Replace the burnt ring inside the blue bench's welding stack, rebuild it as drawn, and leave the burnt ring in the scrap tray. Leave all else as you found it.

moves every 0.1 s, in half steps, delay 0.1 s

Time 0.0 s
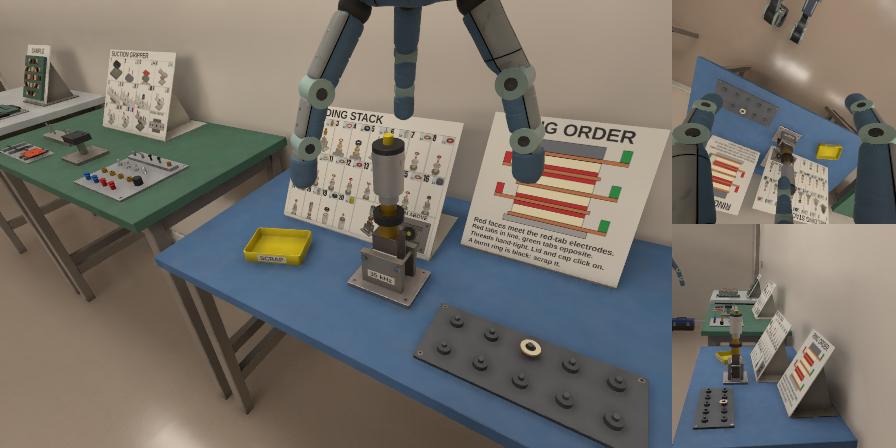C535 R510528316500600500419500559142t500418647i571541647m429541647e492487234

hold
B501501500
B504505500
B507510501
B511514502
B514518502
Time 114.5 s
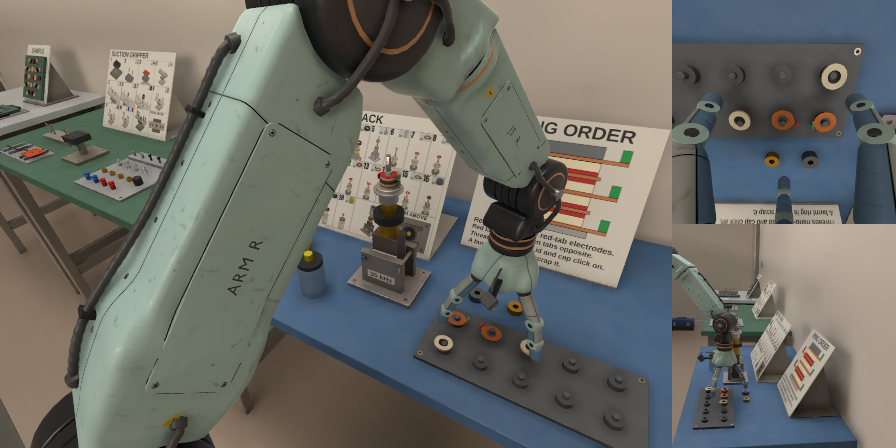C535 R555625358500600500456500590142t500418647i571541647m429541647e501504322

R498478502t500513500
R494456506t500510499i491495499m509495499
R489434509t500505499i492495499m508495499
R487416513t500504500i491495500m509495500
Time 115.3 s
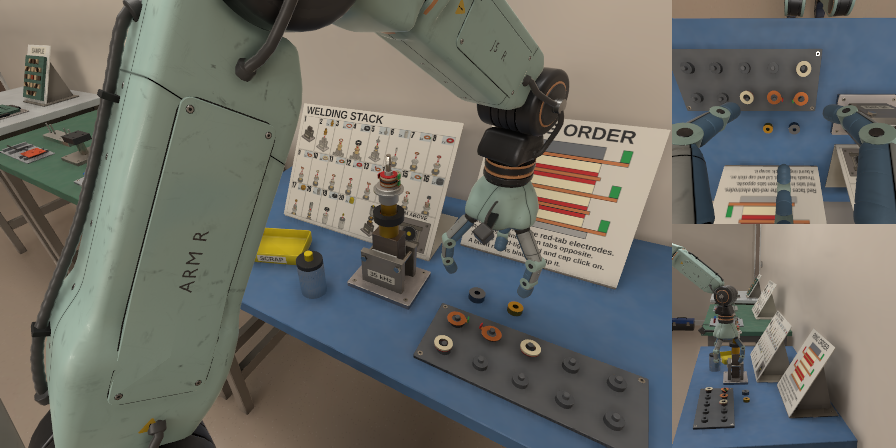C535 R550597362501600500456500590098t500439647i548527647m452527647e490495315

R483400519t500508500i490494500m510494500
R477404523t500508500i490494500m510494500
R470406530t500508500i489494500m510494500
R462418542t500508500i489494500m511494500
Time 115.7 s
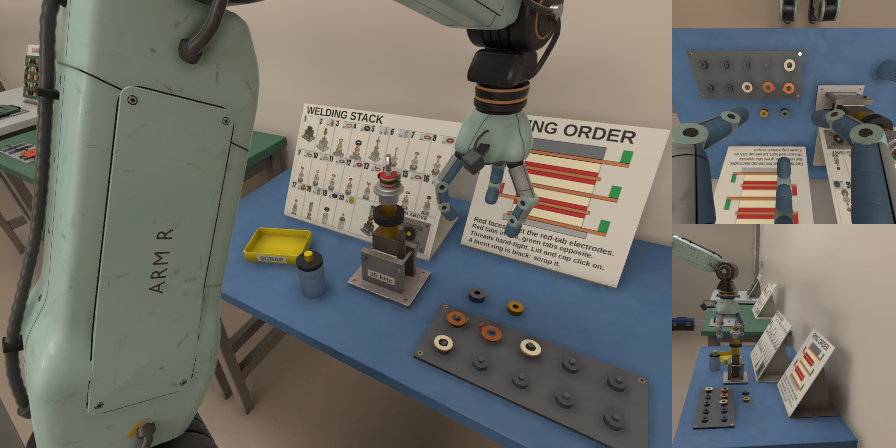C535 R545575367500600500456500590074t500449647i536521647m464521647e482491311

R451430554t500512500i489494500m511494500
R441450561t500512500i495497500m505497500
R434462569t500512500i496498500m504498500
R432476573t500512500
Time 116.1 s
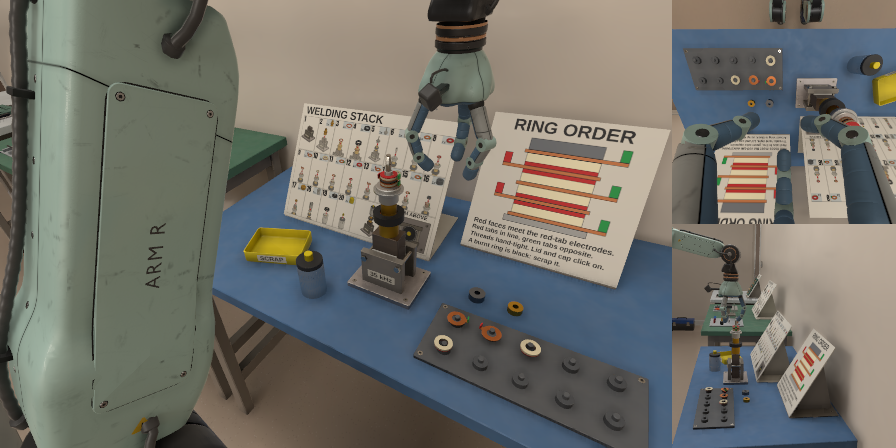C535 R532560381501600499456501590048t500464647i526515647m474515647e478490313

R428484574t500502499i494497498m506496498
R437494565t500501500i499499500m501499500
R447506553t500502499i498499499m503498499
R466530536t500506499i497498499m503499499
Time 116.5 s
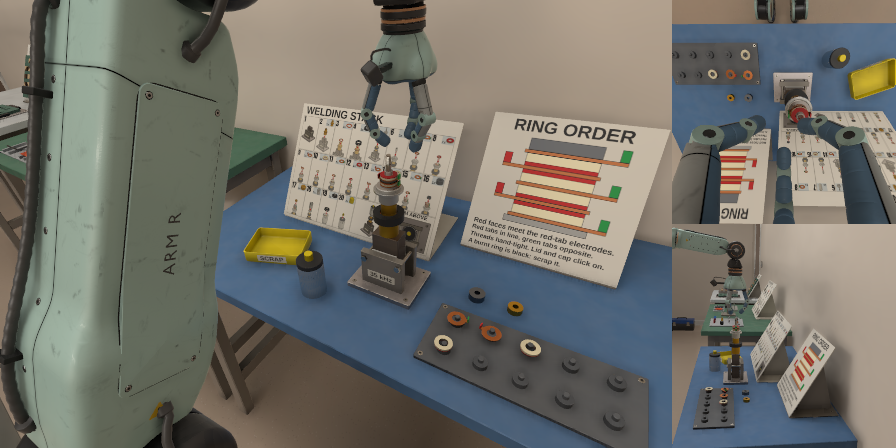C535 R519558394501600499456501590040t500468646i523513646m477513646e477492317

R483556521t500501500i501501500m499501500
R494566508t500500501i499500500m501500500
R498562500t500500501i503502501m497502501
R500546498i502501501m498501501
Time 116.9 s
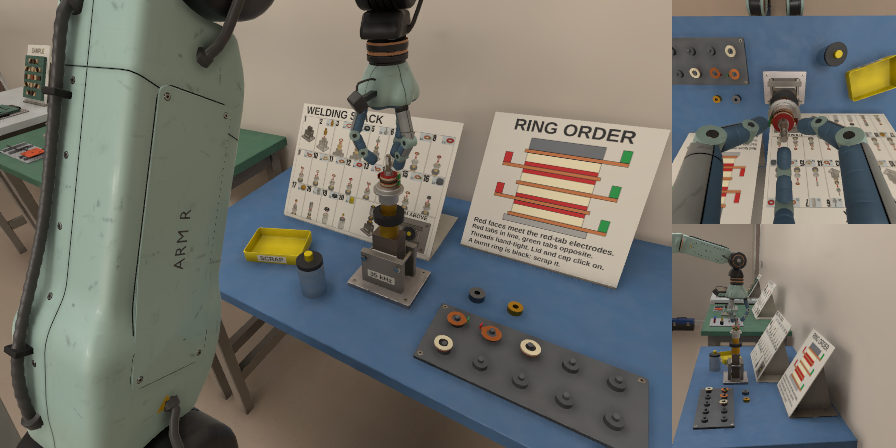C535 R515571398500600499456501590038t500471647i522513646m478513646e477494321

R500530500
R500516500
hold
hold
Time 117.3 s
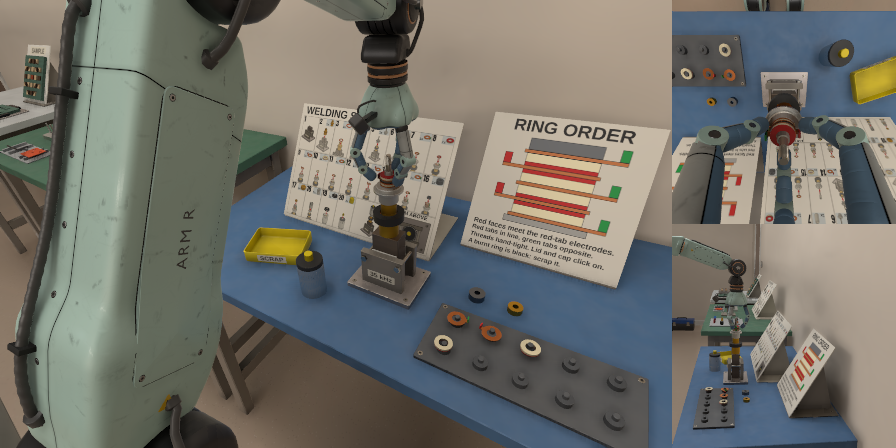C535 R515576398500600500456500590039t500472647i524514647m476514647e478494322

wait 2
Rt500505500i496497500m505497500
hold
R502500502t500505500i495497500
Rt500505500i495498500m504498500
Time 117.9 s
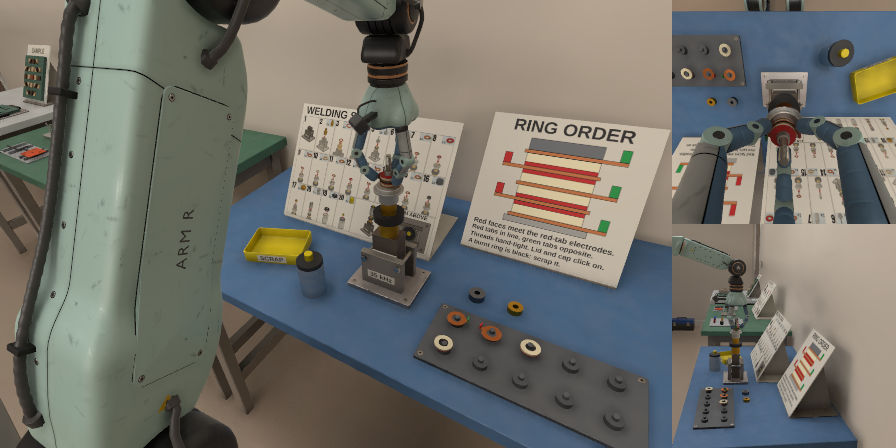C535 R516576398500600500456500590031t500476647i521512647m480512647e478494322

Rt500504499i495498498m505497498
Rt500505498i494497497m506496497
Rt500504498
Rt500503498i497498498m504497498
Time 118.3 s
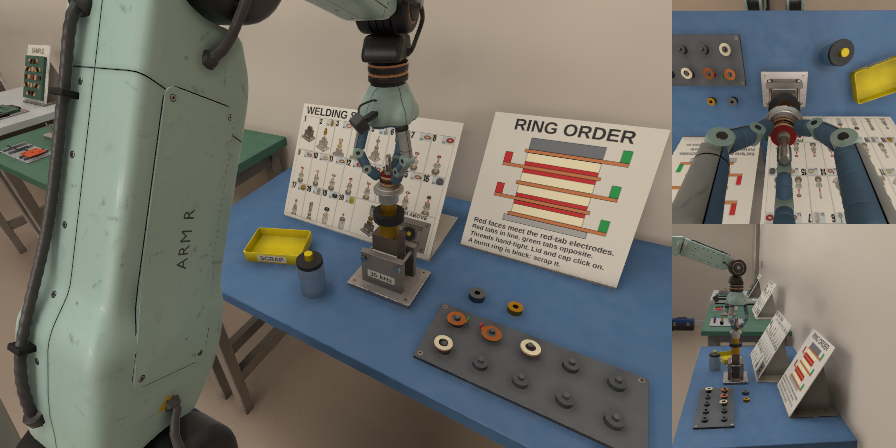C535 R516576398500600500456500590026t500478647i518510646m482511646e478494322

Ri498498499m503498499
R500498500t500503499
R500496500
R500490500
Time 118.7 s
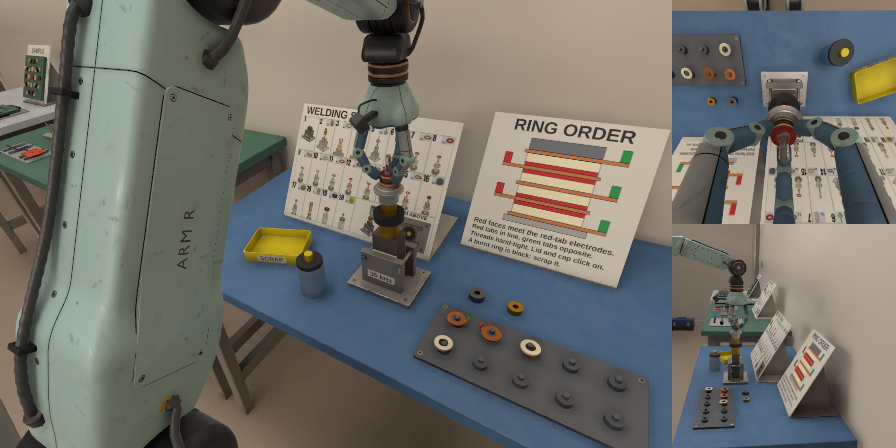C535 R516575398500600500456500590027t500478646i518510646m482511646e478494322

R500484500
R500482500
R500486500
R500492500
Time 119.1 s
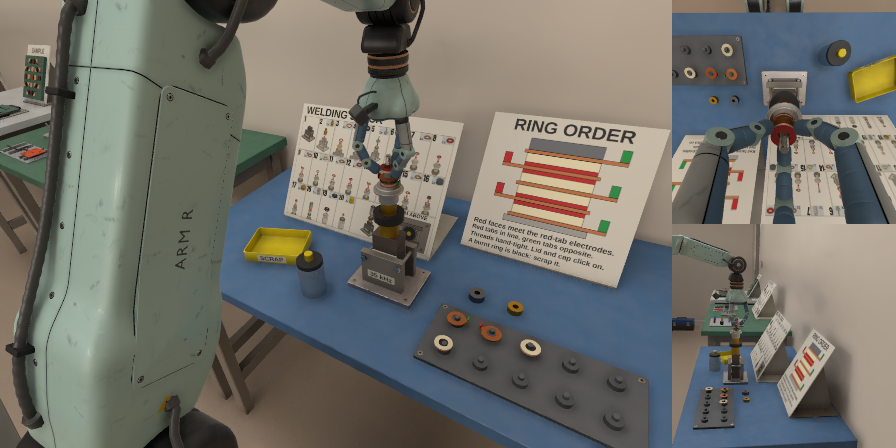C535 R516572398500600500456500590027t500478646i519510646m482511646e477494321

hold
hold
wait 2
R500488500
R500470500
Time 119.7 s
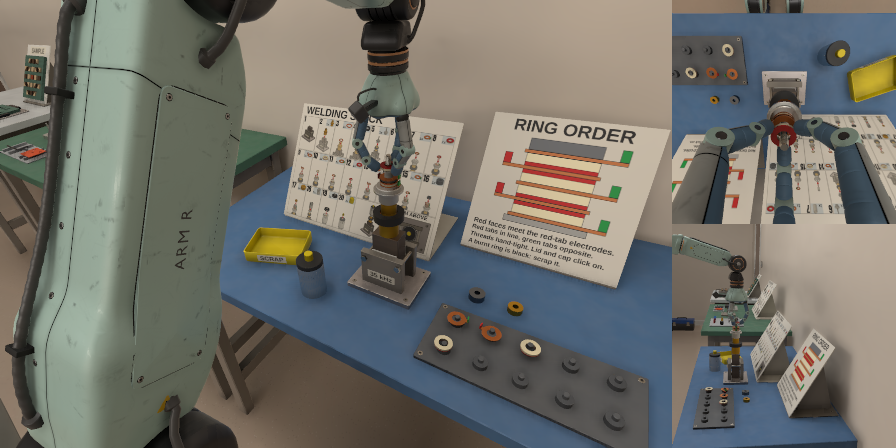C535 R516572398500600500456500590027t500478646i519510646m482511646e477494321

R500448496
R505436490
R518452471
R529474447
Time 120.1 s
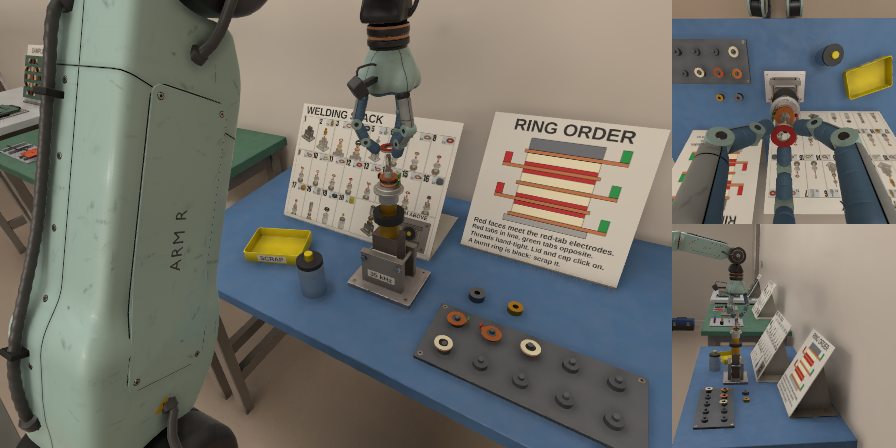C535 R516561397500600500456500590027t500478646i519510646m482511646e477493319

R540496426
R549510412
R551522409
R551532409i497498499m504497498
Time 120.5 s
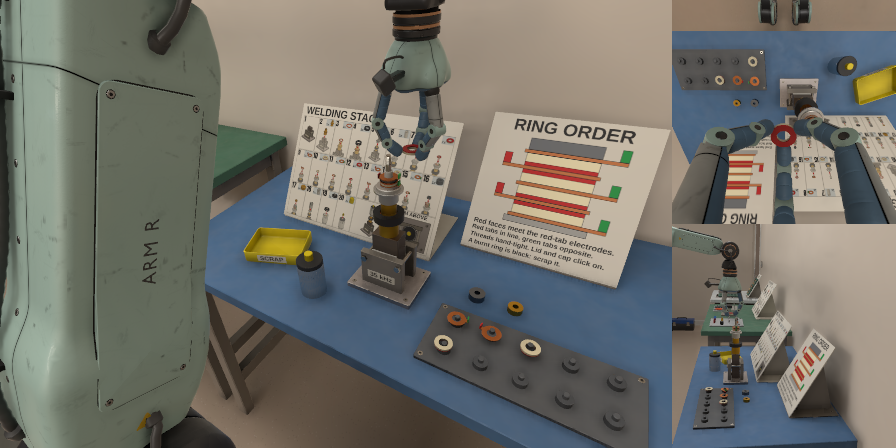C535 R525559382500600500456500590027t500478646i519510646m482511646e475489311

R547546414t500504499
R540562424i496498499
R535580438t500504498m504497498
R529592449i496497498
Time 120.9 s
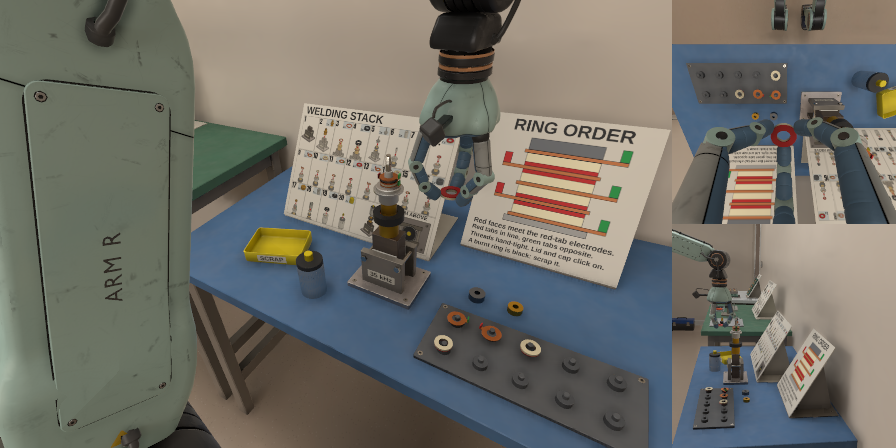C535 R535570363499600500456500590026t500478647i519511646m482510646e474487305

R522598459
R518600467
R518604469
R518604469
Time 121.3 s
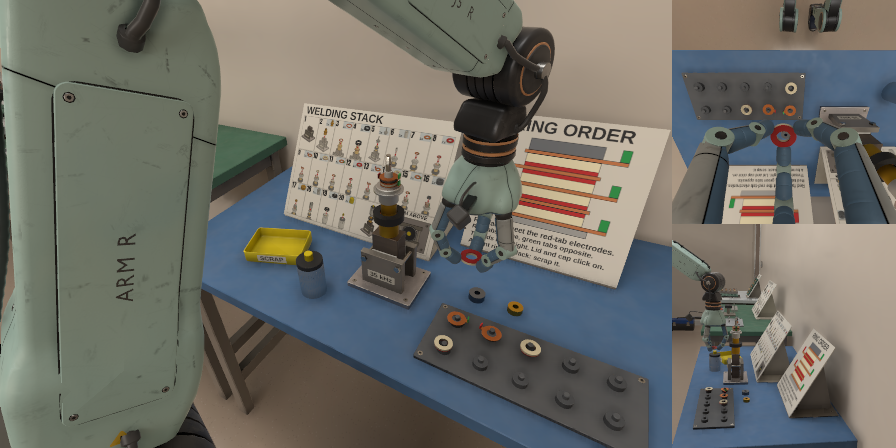C535 R541594353499600500456500590026t500478646i518510646m482510646e481490308

R518604469
R516602471
R513598475
R509592482
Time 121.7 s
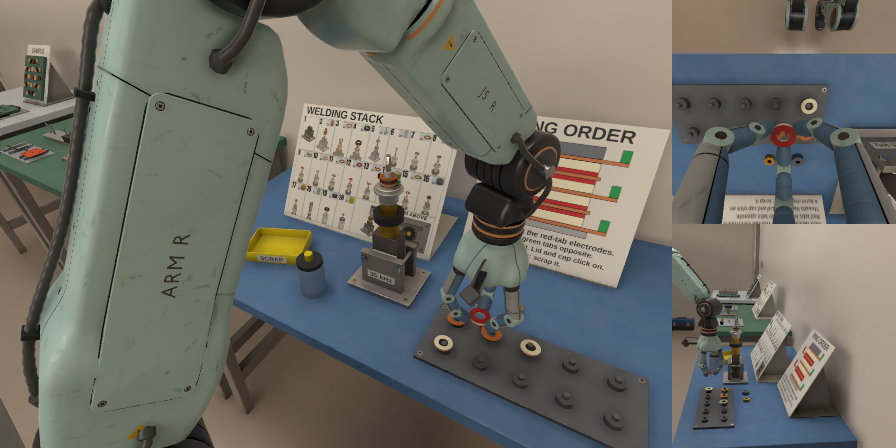C535 R545617346499600500456500590026t500478646i518510646m482510646e492496314

R505572490
R502550496
R500532500
R500520500t500502499i498498499m503499499
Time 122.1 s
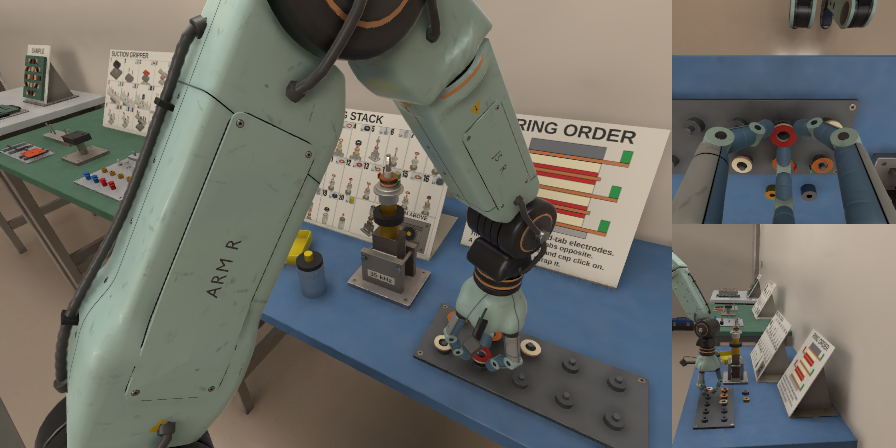C535 R546631344500600499456500590026t500478646i518510646m482510646e498500317

R500510500
hold
Rt500503499i498498499
hold
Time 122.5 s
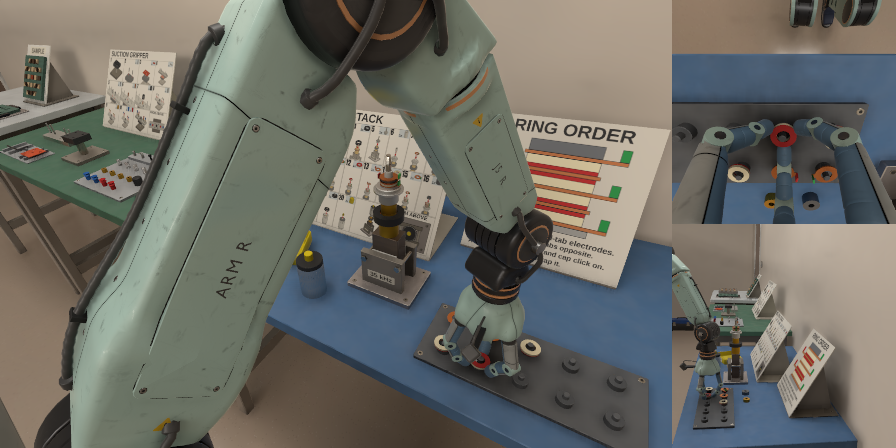C535 R546634344500600499456500590027t500478646i519510646m482511646e499502318

hold
Rt500501500i499499500m501499500
R500498500t500499500i499500500m500499500
R500492500t500498500i502501500m498501500
R500484500t500496500i504502500m496502500
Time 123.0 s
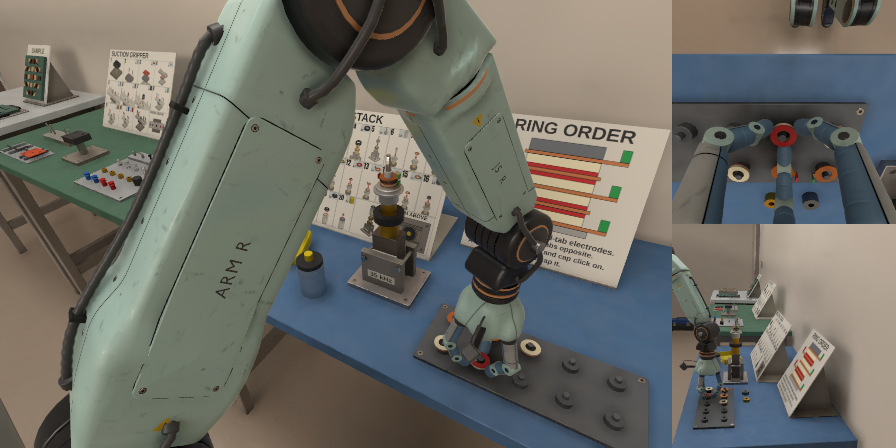C535 R546633344500600500456500590028t500477646i519510646m482511646e499502318

R500474500
R500466500i503502500m496502500
R500470500t500498500i502502500m497502500
R500480500
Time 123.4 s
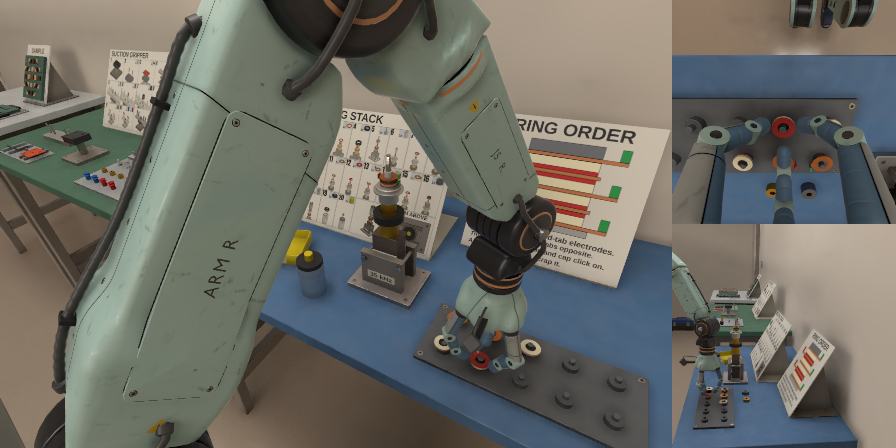C535 R546628344500600500456500590036t500474646i523512646m478513646e496499316

R500490500
hold
hold
hold
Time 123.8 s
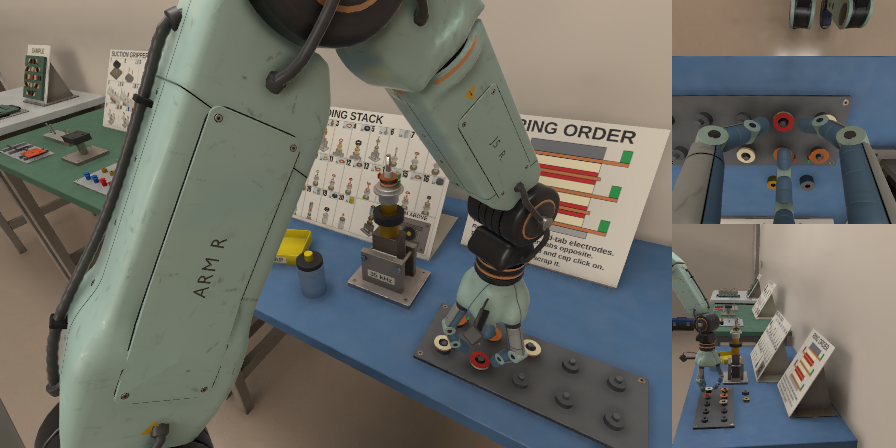C535 R546625344500600500456500590039t500472646i524514646m476514646e495498315

Rt500497501i503502501m497501501
Rt500484504i514508504m486508504
Rt500468505i530518504m470517504
Rt500458501i540523500m460523500
Rt500463497i534520496m466520496
Rt500476495
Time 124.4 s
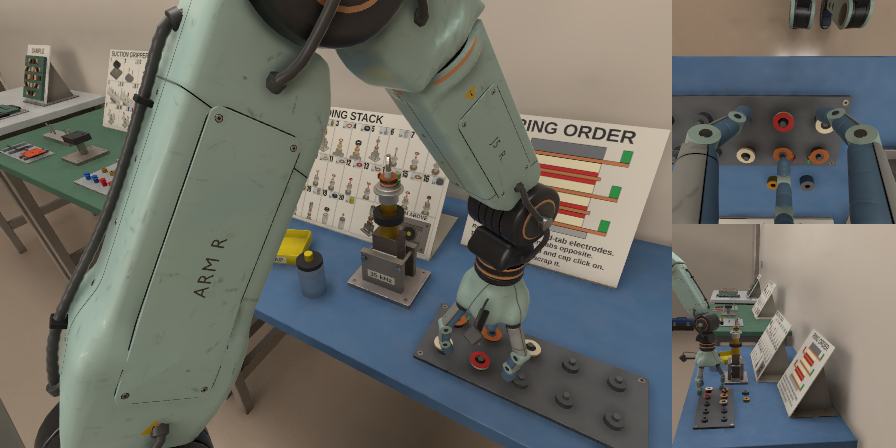C535 R546625344500600500456500590100t500442651i550529651m450529651e495498315

Rt500488497
Rt500495498
hold
R500498500t500508500i494496500m506497500
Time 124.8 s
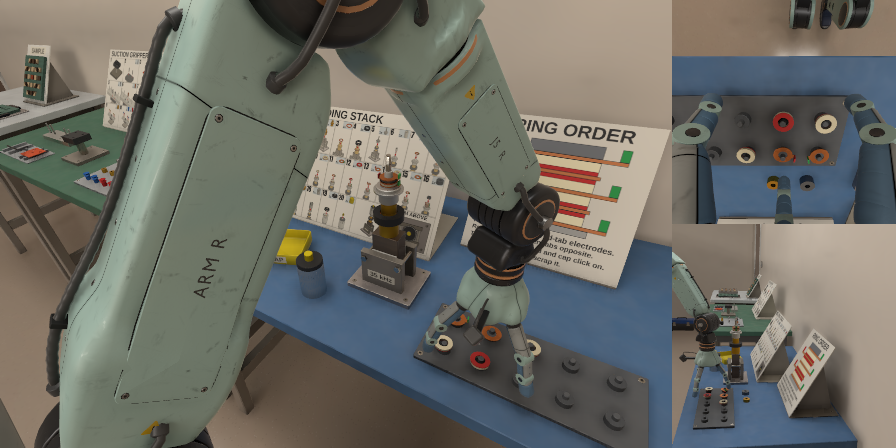C535 R546625344500600500456500590142t500417647i570541647m430541647e495498315

R500488502t500514500i490494500m510494500
R498472504i490494500m510494500
R493450512t500509500i491495500m509495500
R489430521t500506500i490494500m509495500
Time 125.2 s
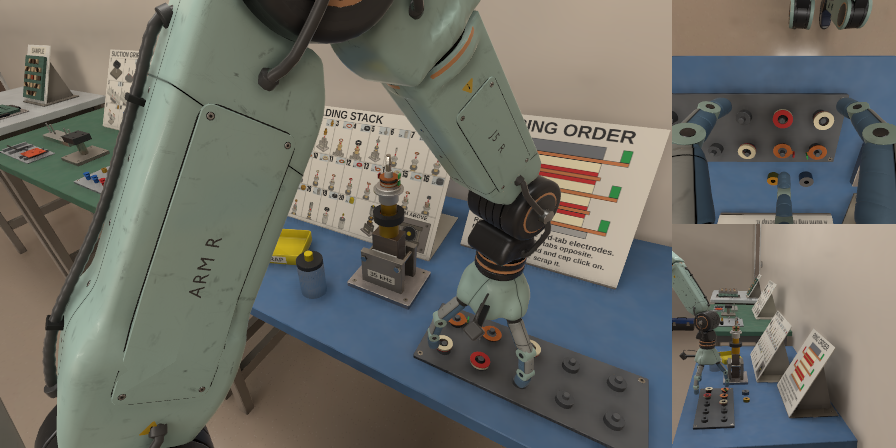C535 R546622345500600500456500590125t500430647i561535647m439535647e493496314

R485416525t500505500i490494500m509495500
R482406529t500505500i490494500m509495500
R482406529t500506500i490494500m509494500
R484404531t500507500i490494500m510494500
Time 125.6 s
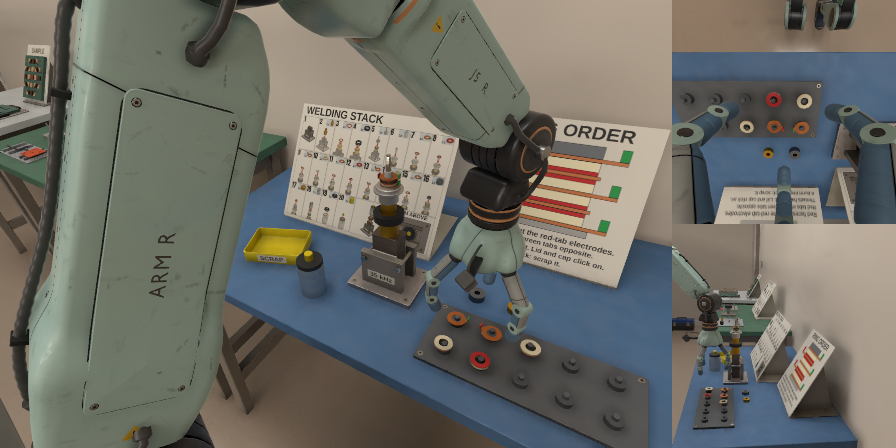C535 R542604350500600500456501590104t500437647i550529647m449530647e484491310

R484406531t500508500i490494499m510494500
R482408535t500509500i490494494m510494496
R478412541t500509500i489494490m510494492
R471418549t500508500i489494487m511494487
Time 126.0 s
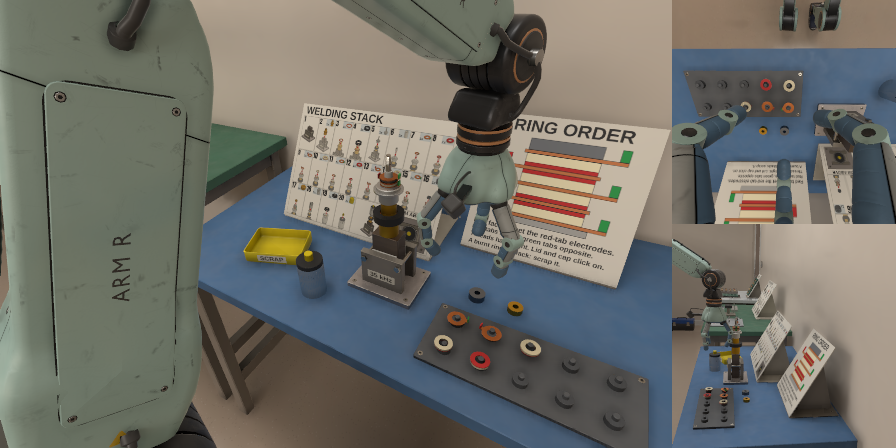C535 R539583357501600500456501590079t500446647i538521645m461522646e476487306

R467428562t500511495i491495491m510494489
R462444572t500512491i497498495m504498494
R456460580t500512489i497499499m503498498
R454472584t500512490i498499500m503499499
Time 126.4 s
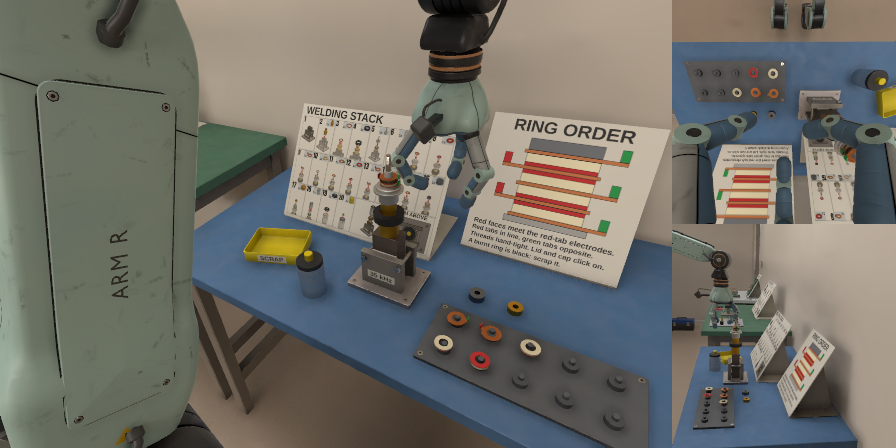C535 R531567370501600499456501590052t500460642i526515633m473515633e474487307

R451480590t500507498i497498499m504498498
R453488588t500499503i495497498m505497498
R460498576t500497502i500499500m501500500
R469514556t500501496i501501501
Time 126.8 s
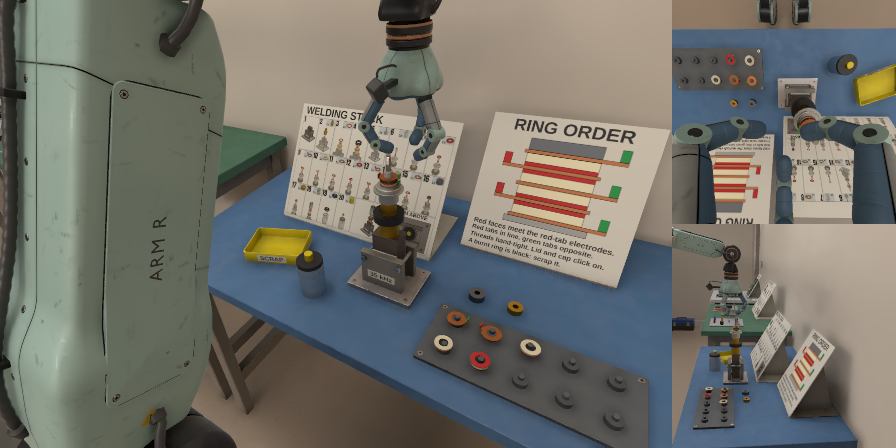C535 R520562389500600499456501590040t500469636i523513632m477514632e476490315

R480540535t500504495
R491562516t500504497
R498564506t500500499i498499499m502498499
R500554502t500501500i501500500m499500500
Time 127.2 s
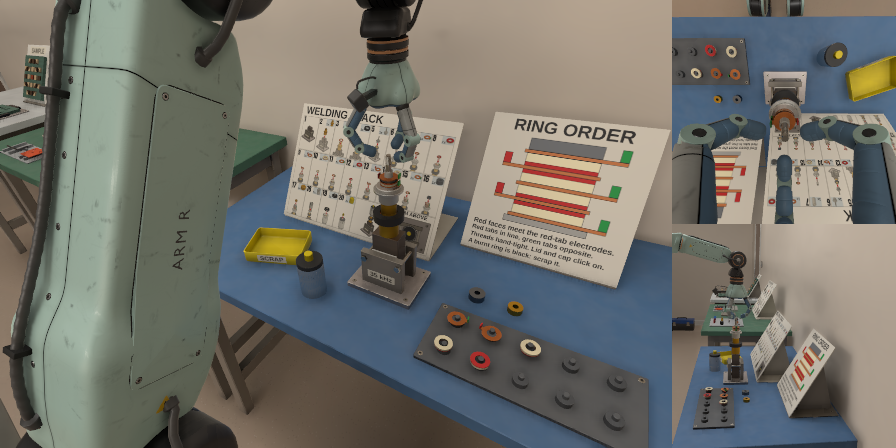C535 R516571398500600499456501590040t500471633i524514633m476514632e477494322

R500538500i501500500
R500524498
hold
hold
